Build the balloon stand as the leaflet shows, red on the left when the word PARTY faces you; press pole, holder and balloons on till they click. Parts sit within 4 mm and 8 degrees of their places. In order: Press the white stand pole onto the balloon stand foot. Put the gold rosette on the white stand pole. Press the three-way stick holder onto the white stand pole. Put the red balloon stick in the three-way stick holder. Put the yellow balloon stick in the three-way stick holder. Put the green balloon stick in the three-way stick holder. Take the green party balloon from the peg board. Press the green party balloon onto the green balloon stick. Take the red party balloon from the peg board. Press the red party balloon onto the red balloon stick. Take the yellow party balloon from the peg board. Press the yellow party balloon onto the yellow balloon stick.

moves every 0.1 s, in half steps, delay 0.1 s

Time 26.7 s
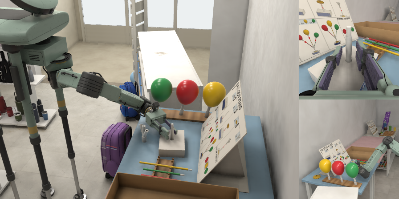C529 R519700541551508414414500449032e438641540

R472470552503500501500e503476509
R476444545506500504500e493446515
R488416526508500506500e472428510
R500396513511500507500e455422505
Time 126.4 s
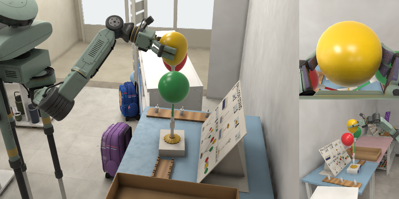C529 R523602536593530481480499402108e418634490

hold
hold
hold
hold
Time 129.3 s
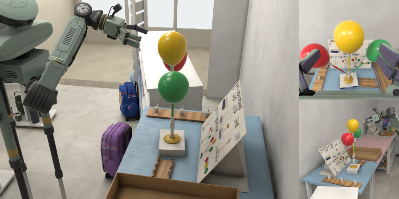C529 R493592542593532481480499402120e405627488

hold
hold
hold
hold
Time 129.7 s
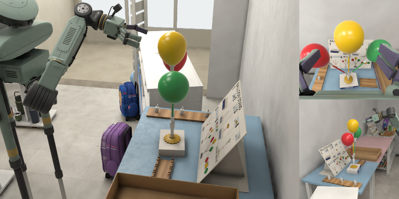C529 R493592542593532481480499402120e405627488

done
